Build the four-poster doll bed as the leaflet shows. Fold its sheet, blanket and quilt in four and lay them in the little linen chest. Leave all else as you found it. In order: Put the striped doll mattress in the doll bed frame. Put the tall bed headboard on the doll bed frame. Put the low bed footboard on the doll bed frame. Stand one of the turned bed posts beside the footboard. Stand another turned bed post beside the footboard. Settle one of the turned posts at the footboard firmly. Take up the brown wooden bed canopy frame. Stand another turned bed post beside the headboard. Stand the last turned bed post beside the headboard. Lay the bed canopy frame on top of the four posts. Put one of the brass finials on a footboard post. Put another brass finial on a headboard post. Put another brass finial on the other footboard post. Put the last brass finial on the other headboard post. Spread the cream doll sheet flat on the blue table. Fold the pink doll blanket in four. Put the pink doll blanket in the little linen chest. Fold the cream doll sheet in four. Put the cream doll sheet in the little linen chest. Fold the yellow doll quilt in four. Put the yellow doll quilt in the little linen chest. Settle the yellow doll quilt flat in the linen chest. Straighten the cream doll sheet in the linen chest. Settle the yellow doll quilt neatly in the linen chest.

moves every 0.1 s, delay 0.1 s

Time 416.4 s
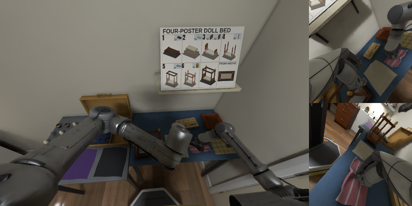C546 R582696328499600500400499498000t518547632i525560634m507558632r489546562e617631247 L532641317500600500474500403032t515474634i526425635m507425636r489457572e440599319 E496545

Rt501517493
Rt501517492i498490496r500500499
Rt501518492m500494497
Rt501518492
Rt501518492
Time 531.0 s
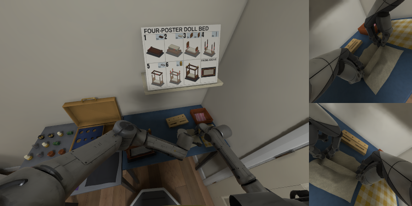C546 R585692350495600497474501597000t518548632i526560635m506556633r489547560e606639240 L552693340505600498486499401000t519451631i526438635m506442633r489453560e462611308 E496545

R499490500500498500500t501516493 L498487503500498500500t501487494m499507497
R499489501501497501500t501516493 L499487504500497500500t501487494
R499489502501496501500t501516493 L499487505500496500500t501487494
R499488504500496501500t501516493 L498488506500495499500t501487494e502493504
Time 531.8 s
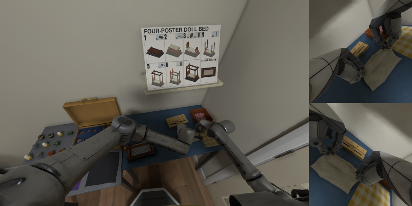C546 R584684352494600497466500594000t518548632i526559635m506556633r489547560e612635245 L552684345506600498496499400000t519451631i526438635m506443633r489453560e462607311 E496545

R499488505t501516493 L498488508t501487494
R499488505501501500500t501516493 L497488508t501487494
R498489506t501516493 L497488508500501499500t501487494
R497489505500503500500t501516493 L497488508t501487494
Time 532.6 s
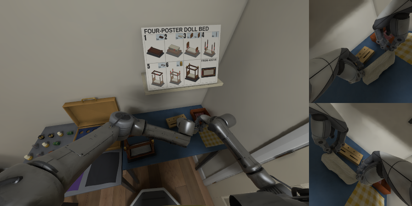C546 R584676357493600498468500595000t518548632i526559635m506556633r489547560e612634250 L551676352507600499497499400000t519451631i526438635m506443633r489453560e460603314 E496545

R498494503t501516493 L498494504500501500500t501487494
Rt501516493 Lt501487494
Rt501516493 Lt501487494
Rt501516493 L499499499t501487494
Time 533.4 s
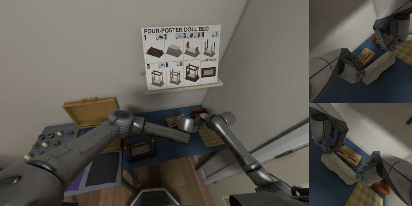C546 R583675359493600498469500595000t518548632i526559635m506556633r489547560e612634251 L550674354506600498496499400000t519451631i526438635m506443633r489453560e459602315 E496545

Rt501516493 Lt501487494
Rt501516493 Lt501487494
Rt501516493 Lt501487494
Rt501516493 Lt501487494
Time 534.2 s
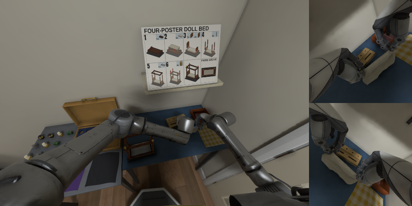C546 R584675359493600498469500595000t518548632i526559635m506556633r489547560e612634250 L550675354506600499496500400000t519451631i526438635m506443633r489453560e460601315 E496545

R500505496t501516493 L499506497501499499500t501487494
R500504496t501516493 L500505496502499499500t501487494
R499504496501501500500t501516493 L500505495t501487494
R500504495t501516493 L500505495501499500500t501487494
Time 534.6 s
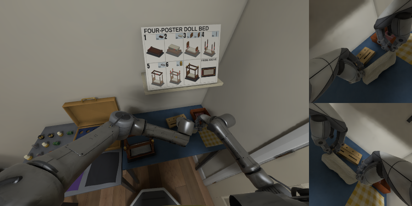C546 R584678357493600499470499595000t518548632i526559635m506556633r489547560e611635248 L551677353507600501498501400000t519451631i526438635m506443633r489453560e461604313 E496545

R500503494502501500500t501516493 L500504494502499500500t501487494
R501502493t501516493 L501503493t501487494
R501502491502500500500t501516493 L501502491502500500500t501487494
R501502490t501516493 L501502490t501487494
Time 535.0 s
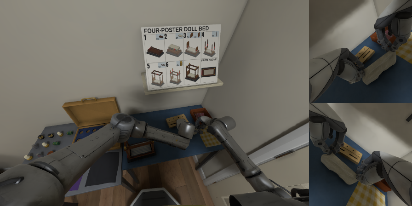C546 R584679355493600501471497596000t518548632i526559635m506556633r489547560e611636244 L551679351507600503499503400000t519451631i526438635m506443633r489453560e462606312 E496545

R500502488502500500500t501516493 L500502488502500500500t501487494
R500502488t501516493 L500502488t501487494
R501502487502500500500t501516493 L500502487502500501500t501487494
R501502487t501516493e497502487 L501502487t501487494e504501497
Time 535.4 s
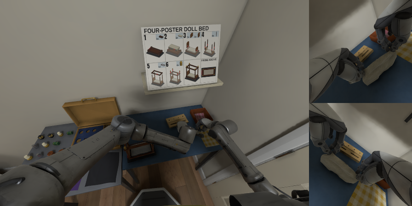C546 R585681351493600503471495596000t518548632i526559635m506556633r489547560e611636239 L552681347507600505498506400000t519451631i526438635m506443633r489453560e462608310 E496545

R501502488502500500500t501516493 L501502487502500500500t501487494
R501502488502500500500t501516493 L501502488502501500500t501487494
R501502488503500500500t501516493 L501502488502500500500t501487494
R500502488503500501500t501516493 L501502488502500501500t501487494
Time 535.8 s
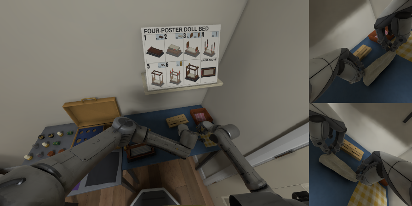C546 R586682347493600506471492595000t518548632i526559635m506556633r489547560e609637233 L552682342506599508498508400000t519451631i526438635m506443633r489453560e463609309 E496545

R500503488t501516493 L501502488503500501500t501487494
R501503489502500500500t501516493 L501503488503500500500t501487494
R501503489503500500500t501516493 L500503489503500500500t501487494
R501503489503500500500t501516493 L500503490503500500500t501487494
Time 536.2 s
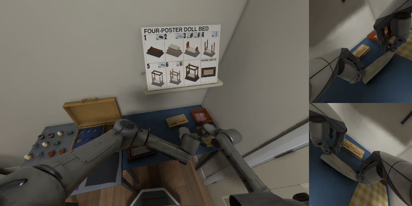C546 R586683343492599510471489595000t518548632i526559635m506556633r489547560e609637227 L553683338506599512498512401000t519451631i526438635m506443633r489453560e464611307 E496545

R501504489502500500500t501516493 L501504490t501487494e503511490
R501504490502500500500t501516493 L501505490502500500500t501487494e502514488
R500505491502500501500t501516493 L501505490t501487494e503511489
R500506491502500501500t501516493 L500506491502500500500t501487494e504507492
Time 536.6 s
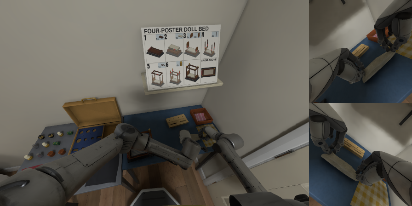C546 R587685339492599513471485595000t518548632i526559635m506556633r489547560e608637222 L553685334505599515498515401000t519451631i526438635m506443633r489453560e464616303 E496545

R500507492t501516493 L500506492t501487494e504507492
R500507493501500500500t501516493 L500507492502500501500t501487494e503510490
R500506493501500500500t501516493 L500506493t501487494e502511489
R500506493t501516493 L500507494t501487494e501511489
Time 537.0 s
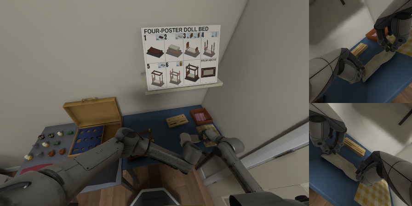C546 R587689336491599515472483594000t518548632i526559635m506556633r489547560e607637218 L554688332505598517498517402000t519451631i526438635m506443633r489453560e465620299 E496545

R500506494t501516493 L500506495t501487494
R500506495t501516493 L500506494t501487494
R500506496t501516493 L500506495t501487494
R500506496t501516493 L500506496t501487494
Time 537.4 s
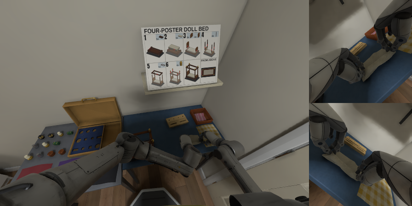C546 R587691334491598515471483594000t518548632i526559635m506556633r489547560e606637217 L554691330504598517498517402000t519451631i526438635m506443633r489453560e466622297 E496545

R499505496t501516493 L499505496t501487494
R499504496t501516493 L499505496t501487494
R499502497t501516493 Lt501487494
Rt501516493 Lt501487494
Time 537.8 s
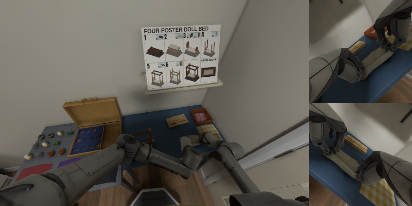C546 R587694333491598515471483594000t518548632i526559635m506556633r489547560e606637216 L554694329504598517498517402000t519451631i526438635m506443633r489453560e466623295 E496545

Rt501516493 Lt501487494
Rt501516493 Lt501487494
Rt501516493 Lt501487494
Rt500510496i498495498m500499499r500499501 Lt500493497i498507497m501502498r500501502
Rt498495500i499505500m501509501r501497506 Lt498507501i499497500m501492501r500503506
Rt497482502i500513501m501517503r500498506 Lt496520503i500489500m501484502r500502507
Rt496478502i500514500m501517502r501497508 Lt496523503i500487500m500484502r500501506
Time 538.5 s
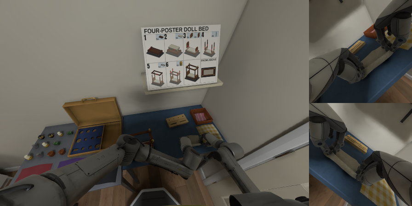C546 R587694333491598515471483594000t518546632i525562635m506562633r489545564e606637216 L554694329504598517498517402000t518454632i525437635m507438634r489456564e466623296 E496545

Ri500510500m500510501r500499506 Lt497515502m500490501r500501506
Rt499494500i500504500m500503500
Li500499501
hold
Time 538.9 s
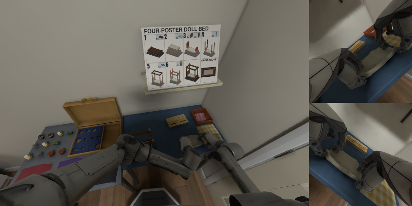C546 R587694333491598515471483594032t515526634i525575635m507575635r489543571e606637216 L554694329504598517498517402032t515474634i526425635m507425635r489457572e466623296 E496545

R500499499499500499500 L499499499498500499500
R500499500496500499500 L499499500496500499500
R500499500494500499500 L499499500494500499500
R500499500492500499500 L500499500492500499500
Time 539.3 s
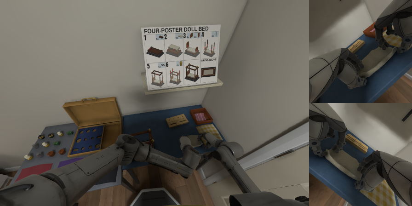C546 R588694333492599510471488595032t515526634i525575635m507575635r489543571e607637218 L554694329505599512498513401033t515474635i525425636m507425635r489457572e465623296 E496545

R501498500491500498500 L500499500491500498500
R501498501491500498500 L500498500491500498500
R501498500492500498500 L500498499492500498500
R501498499494500499500 L500498497494500499500
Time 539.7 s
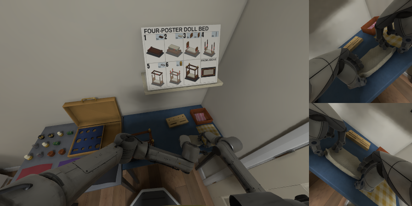C546 R588694333494600498471500596032t515526634i525575635m507575635r489543571e610636224 L555694328508600500498500400033t515474635i525425636m507425635r489457572e464622297 E496545

R500499496496500500500 L500499495496500500500
R500499494497500500500 L500499494497500500500e501497502
R501499492497500499500 L500499492497500499500
R501498491497499499500 L500499492497500499500
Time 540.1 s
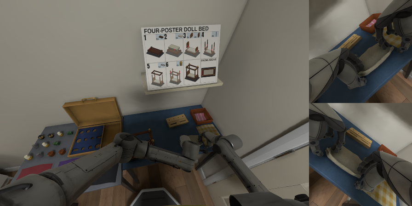C546 R589694331494600493471505596032t515526634i525575635m507575635r489543571e611635224 L555694326508600495498495400033t515474635i525425636m507425635r489457572e463622298 E496545

R501499491497500499500 L500499490497500500500
R501499490497500500500 L500499490497500500500
R501499490497500500500 L500499491
R501498491 L500499492498500499500
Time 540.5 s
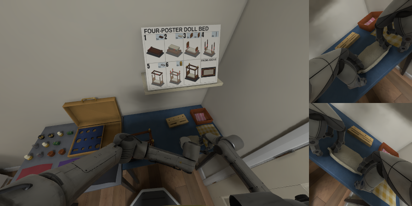C546 R590694327495599489471509595032t515526634i525575635m507575635r489543571e613634223 L555694322508599491498491400033t515474635i525425636m507425635r489457572e463623297 E496545

R500498493498500499500 L500498493498500499500
R499498495 L500497495498500500500
R499496496499500500500 L500496496
R500495496 L500494496
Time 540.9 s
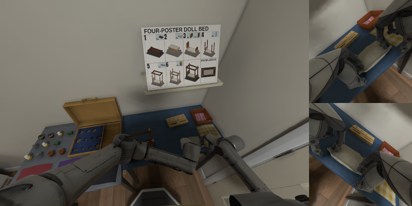C546 R590693325495599487471511595032t515526634i525575635m507575635r489543571e613633222 L556693320509599488498488401033t515474635i525425636m507425635r489457572e463623297 E496545

R500493497 L500493496
R499493497 L499493497
R499495498
L499498499
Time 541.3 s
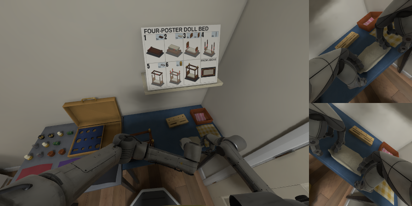C546 R590691324495599487471511595032t515526634i525575635m507575635r489543571e614633221 L556691319509599488498488401033t515474635i525425636m507425635r489457572e462623297 E496545

hold
hold
Re497502501
Re486510500
Re473518499
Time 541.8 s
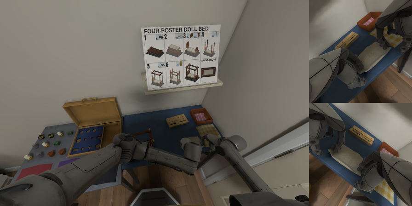C546 R590691324495599487471511595032t515526634i525575635m507575635r489543571e612634221 L556691319509599488498488401033t515474635i525425636m507425635r489457572e462623297 E496545

R499498499e464523500
Re460523502
Re458522505
Re461519507
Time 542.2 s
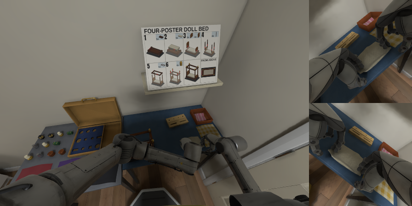C546 R590691324495599487471511595032t515526634i525575635m507575635r489543571e596643221 L556691319509599488498488401033t515474635i525425636m507425635r489457572e463623297 E496545

hold
R499500499
hold
hold
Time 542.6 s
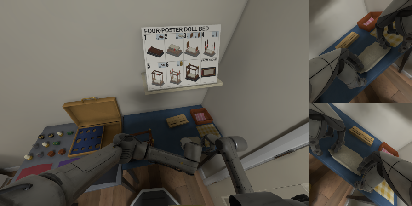C546 R590691324495599487471511595032t515527634i525575635m507575635r489543571e591646222 L556691319509599488498488401033t515474635i525425636m507425635r489457572e463623297 E496545

hold
R498493500502496499500t500499500i500501500m500501500e501499502 L498491499501501500500
R497488502503492498500t500498500i500502500m500502500 L496483498502501501500
R495485503504488498500t499497500i500503500m500503500 L494475498503502502500e497490511
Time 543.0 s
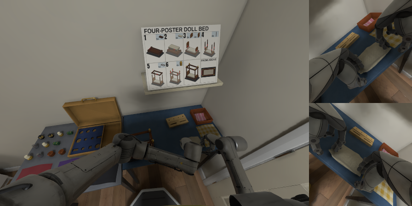C546 R590689325497599488466510594034t515526634i525576635m507576635r489543571e591645222 L555688319508599490497490401033t515474635i525425636m507425635r489457572e462622298 E496545

R494486504505486498500i500502500 L493471497503502503500e497484517
R493489504504484499500t499497500i500503500m500503500 L491467499504503503500e495481520
R491493504503482500500i500502500m500502500 L488465499504503503500e493478521
R490495504502482500500t499497500i500503500m500503500 L484465500503503503500e489475524
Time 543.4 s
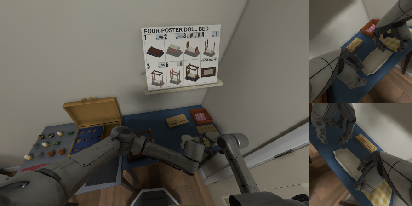C546 R587685327501600494446506584041t514522634i525579635m507579635r489543571e598643224 L552675319504600495494495400033t515474635i525425636m507425635r489457572e459615306 E496545

R490496503502482501500t500498500i500501500 L480465502502503502500e487468527
R490497503502482501500t499497500i500503500m500503500 L479467502502503502500e485471524
R489497503502482501500t500498500i500501500m500501500 L478467502502503502500e483477518
R489498503502482500500t499496500i500504500m500503500 L476468501502503502500e481484514
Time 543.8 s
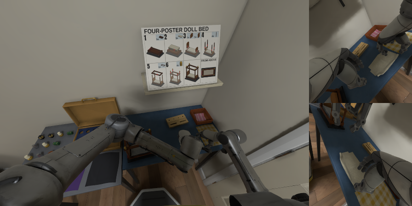C546 R583684329502600497427503568046t513519634i525582635m507582635r489543571e605640229 L544662320502600498490499401033t515474635i525425636m507425635r489457572e453605315 E496545

R490498503501482500500t500499500i500501500m500501500 L474470501501503502500e478485512
R490499503501482501500t500497500i500503500m500503500 L472472500501502501500e476487510
R490499503501482501500t500499500i500501500 L470474500e474488508
R489500502501482501500t500498500i500502500m500503500 L469477498e472489507
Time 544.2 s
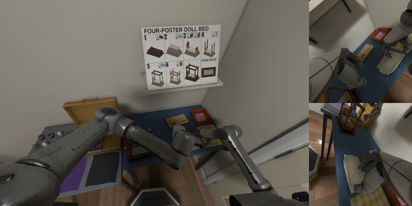C546 R580684330502600499412502547052t513517634i525585635m507585635r489543571e610637235 L533651321501600500487500401033t515474635i525425636m507425635r489457572e443599319 E496545

R490501502500482500500m500501500 L469480498500501501500
R490501502500482500500t500498500i500502500m500501500 L472483497
R490502502500482500500 L477486498
R489502501500482501500m500501500 L482489498
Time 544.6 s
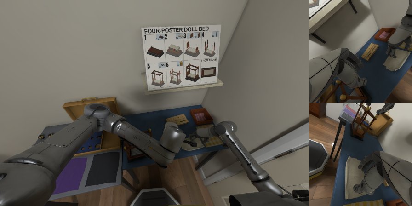C546 R576685331502600500403502523055t513515634i525587635m507587635r489543571e613634243 L522643321500600500486500401033t515474635i525425636m507425635r489457572e433596321 E496545

R490503501500482501500t500499500i500501500m500501500 L487492498
R490503501500481500500t500499500i500501500
R490504501500482500500t500499500i500501500m500501500 L497498498
R491506502500484500500t500499500i500501500 L499499499
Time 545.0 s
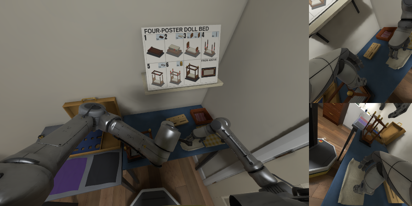C546 R572687332501600500400501497057t513514634i526588635m507588635r489543571e615632252 L519641320500600500486500401033t515474635i525425636m507425635r489457572e430595321 E496545

R493509501499486500500
R496511500500490500500
R498511499500494500500
R499507498
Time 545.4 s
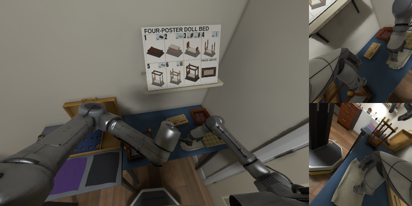C546 R570692333501600500402501482058t513514634i526588635m507588635r489543571e613632257 L519641320500600500486500401033t515474635i525425636m507425635r489457572e430595320 E496545

hold
R499499499
hold
R499498499t500501500i500499500m500499500
R499493499500504500500t500505500i500498500m500498500r500500499
R500487499500508500500t500502500i500499500m500499500r501500500
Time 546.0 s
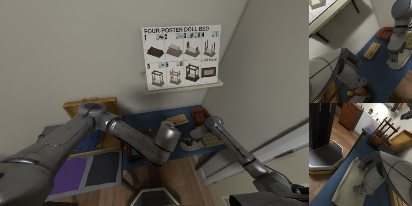C546 R570692333501600500402501482057t513514634i526588635m507588635r489543571e613632257 L519641320500600500486500401033t515474635i525425636m507425635r489457572e430595321 E496545

R502485498501512500500t500503500i500499500m500499500r501500500e500503487
R505486498501515500500t500508499i500495500m500495499r500500498
R507490498500517500500t500501500i500497500m500497500r499500500
R508494497500518501500t500505500i500497500m500497500r499500500
